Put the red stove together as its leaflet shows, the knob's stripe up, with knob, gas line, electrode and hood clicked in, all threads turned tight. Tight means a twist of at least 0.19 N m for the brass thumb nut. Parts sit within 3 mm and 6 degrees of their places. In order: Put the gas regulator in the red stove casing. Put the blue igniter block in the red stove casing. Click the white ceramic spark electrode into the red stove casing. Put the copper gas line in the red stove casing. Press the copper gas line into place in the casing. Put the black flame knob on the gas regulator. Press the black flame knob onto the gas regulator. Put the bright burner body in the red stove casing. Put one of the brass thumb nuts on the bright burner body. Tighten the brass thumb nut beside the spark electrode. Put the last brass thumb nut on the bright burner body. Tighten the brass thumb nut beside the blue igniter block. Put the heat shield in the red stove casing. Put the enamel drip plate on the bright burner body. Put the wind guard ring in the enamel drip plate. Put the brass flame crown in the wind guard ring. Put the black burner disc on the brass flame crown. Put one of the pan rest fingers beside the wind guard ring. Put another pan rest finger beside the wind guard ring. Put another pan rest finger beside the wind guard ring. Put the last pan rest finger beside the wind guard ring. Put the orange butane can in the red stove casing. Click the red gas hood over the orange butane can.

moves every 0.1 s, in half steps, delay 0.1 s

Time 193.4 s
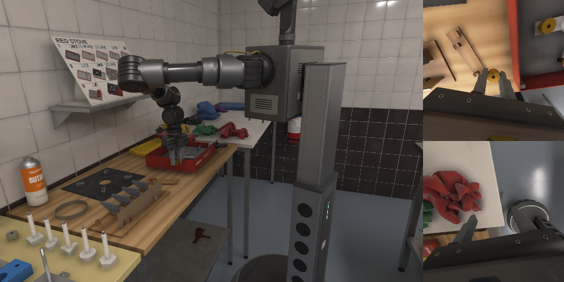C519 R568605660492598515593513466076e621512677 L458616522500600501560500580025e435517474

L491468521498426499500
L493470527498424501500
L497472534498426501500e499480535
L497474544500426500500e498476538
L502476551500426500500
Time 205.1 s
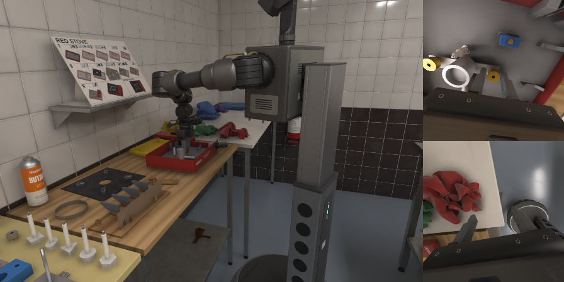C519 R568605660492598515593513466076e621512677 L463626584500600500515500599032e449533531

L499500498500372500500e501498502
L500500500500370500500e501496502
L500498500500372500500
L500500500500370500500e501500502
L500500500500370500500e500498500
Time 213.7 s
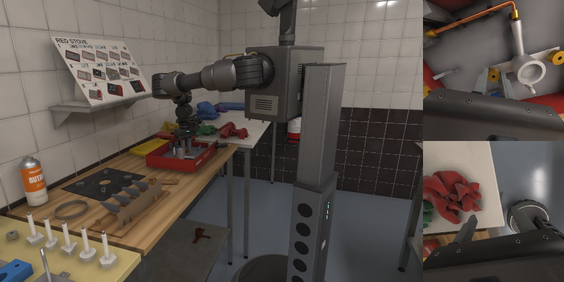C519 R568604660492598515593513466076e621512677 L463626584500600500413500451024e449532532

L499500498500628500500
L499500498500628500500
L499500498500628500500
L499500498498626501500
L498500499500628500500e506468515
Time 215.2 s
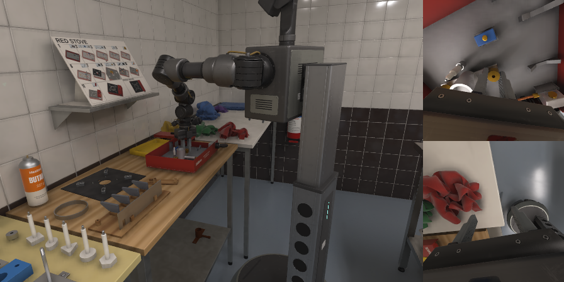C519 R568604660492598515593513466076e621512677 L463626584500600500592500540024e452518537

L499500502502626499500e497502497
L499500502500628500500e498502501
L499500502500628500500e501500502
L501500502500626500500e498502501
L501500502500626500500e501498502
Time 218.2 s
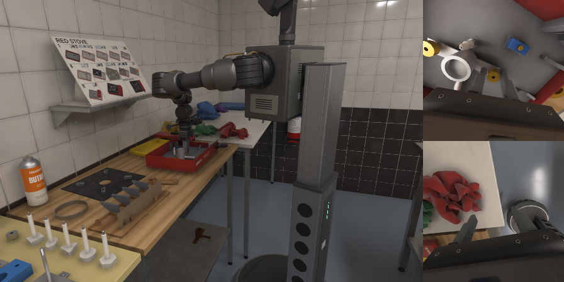C519 R568605660492598515593513466076e621512677 L463626584500600500492500600032e449533531

L500500500500372500500e501496504
L500498500500372500500e501498502
L500498500500372500500e501498502
L501502498500374500500e500502500
L502500499500372500500e501496502
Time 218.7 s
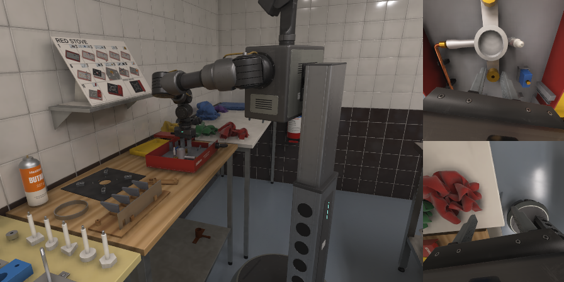C519 R568605660492598515593513466076e621512677 L463626584499600500408499540032e449533531

L500500500499372498500
L500500500499374498500e500500500
L499500498500372500500
L500498500500380500500e499506498
L500500500500420500500
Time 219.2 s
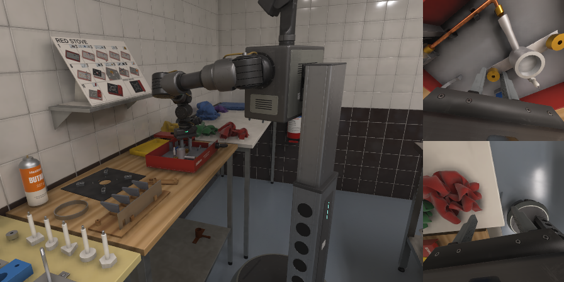C519 R568605660492598515593513466076e621512677 L463626584500600500421500438032e449534531

hold
L500500500500494500500
L502500499
hold
hold
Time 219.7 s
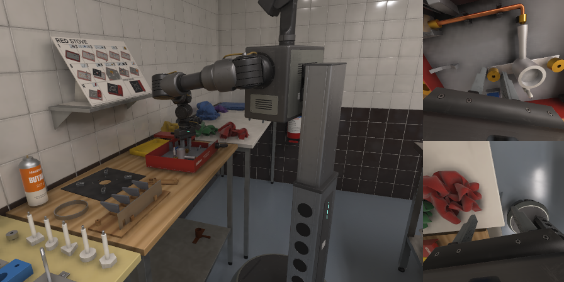C519 R568605660492598515593513466076e621512677 L463626584500600500432500427032e449535531

L499500498500548500489
L500500500500596500500
L500500500500626500500
L500500500500628500500e503470512
L500500500500628500500
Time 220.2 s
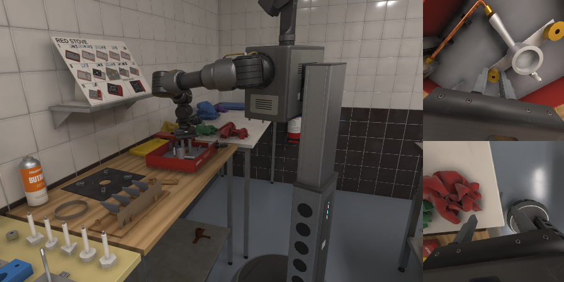C519 R568604660492598515593513466076e621512677 L463626584500600500400500491025e449531532

L500500500500628500500
L500500500500626500500e505464511
L498500501500626500500
L498500501500628500500
L498500501501628502500
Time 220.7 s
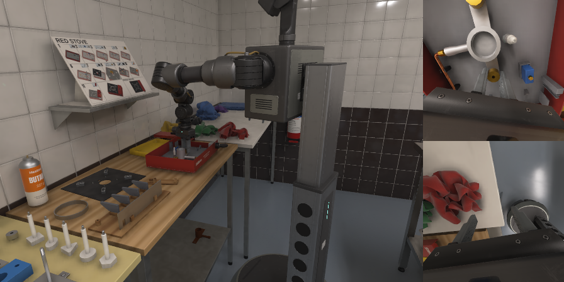C519 R568605660492598515593513466076e621512677 L463627584500600500445500584025e451523535

L498500501501628502500e509466518
L498500501500628500500e508474514
L498500501500628500500e504486507
L498500501500628500500e498500501
L498500501500626500500e498500501
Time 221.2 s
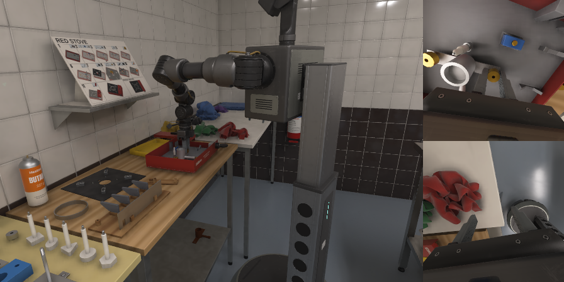C519 R568604660492598515593513466076e621512677 L463627584500600500549500587025e452518537

L498500501502628499500e498496499
L498500501502626499500e499498498
L498500501500628500500e498500501
L500500500500626500500e498500501
L500500500500628500500e498504499
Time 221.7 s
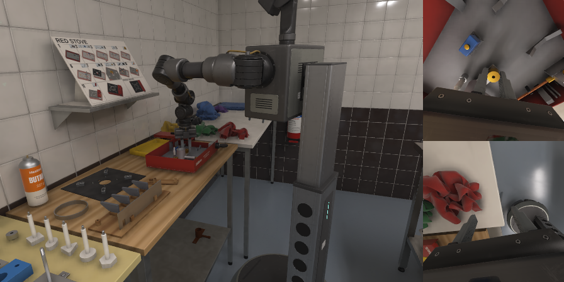C519 R568605660492598515593513466076e621512677 L463627584500600500600500498024e452518538

L500500500500628500500e498504499
L500500500500628500500e498500501
L500500500500628500500e501500502
L500500500500628500500
L500500500500628500500
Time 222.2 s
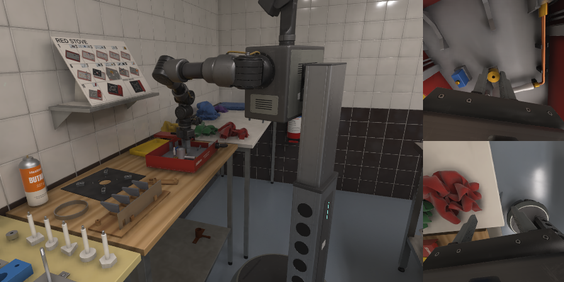C519 R568604660492598515593513466076e621512677 L463627584500600500544500410024e452518538

L500500500500620500500
L500500500500580500500
L500500500500534500500
hold
hold
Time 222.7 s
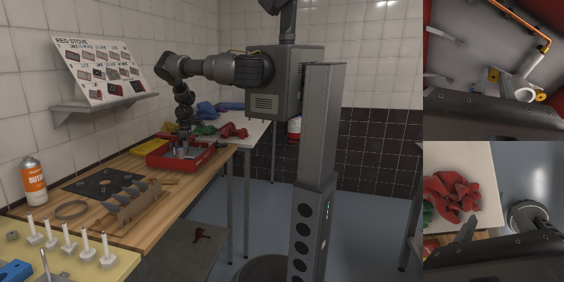C519 R568605660492598515593513466076e621512677 L463627584500600500489500401024e454514540

L500500500500452500510
L500500500500404500508
L500500500500374500500
L500500500500372500500
L500500500500374500500
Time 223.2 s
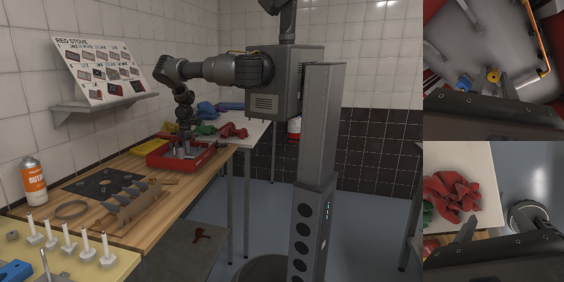C519 R568605660492598515593513466076e621512677 L463627584500600500559500419032e452520537

L500500500500374500500
L500500500500374500500
L499500498500372500500
L500500500500374500500
L500500500500374500500
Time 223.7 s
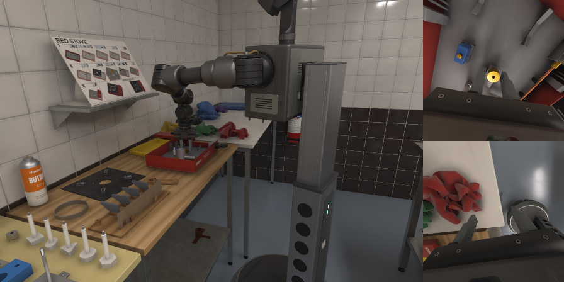C519 R568605660492598515593513466076e621512677 L463627584500600500599500513032e449528533

L500500500501372502500
L500500500500372500500
L500500500500372500500e498520494
L499502498500374500500e500506500
L500500500500374500500e501498504
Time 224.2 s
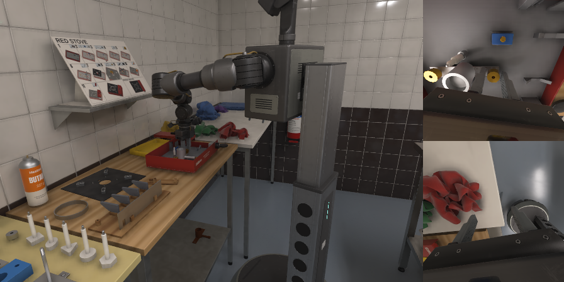C519 R568605660492598515593513466076e621512677 L463627584500600500535500594032e449534531

L501498502500374500500e501496504
L502500499500372500500e501498504
L499500498500372500500e501500502
L499498498500372500500e501496502
L499500498500372500500e501502502
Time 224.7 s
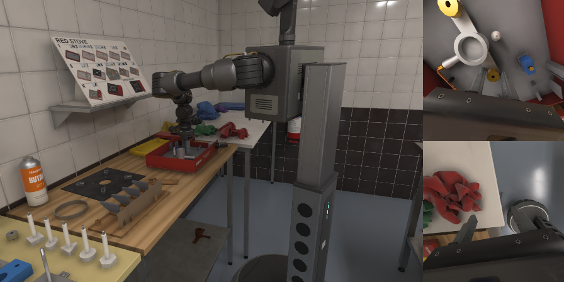C519 R568604660492598515593513466076e621512677 L463627584500600500434500575032e449533531

L500500500500374500500e501498504
L500500500499372498500e500502500
L500500500499372498500e501498502
L502500499500372500500
L500500500500374500500e501518496
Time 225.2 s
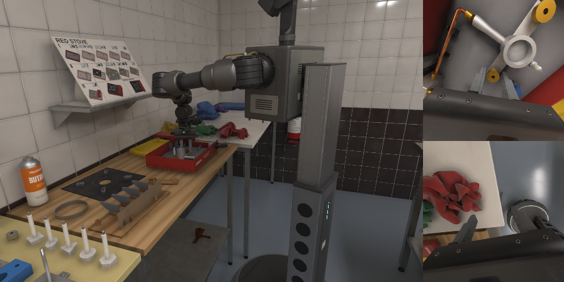C519 R568605660492598515593513466076e621512677 L463627584500600500403500477032e449534531

L500500500500380500500
L499500498500420500500
hold
hold
hold
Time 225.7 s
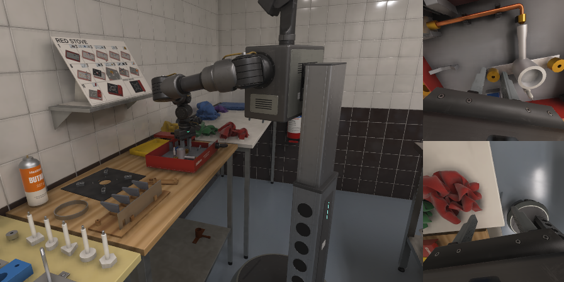C519 R568605660492598515593513466076e621512677 L463627584500600500431500428032e449537530

L500500500500546500468e499466513
L500500500500590500500
L498498501500618500500
L502498499500620500500
L499500498500620500500
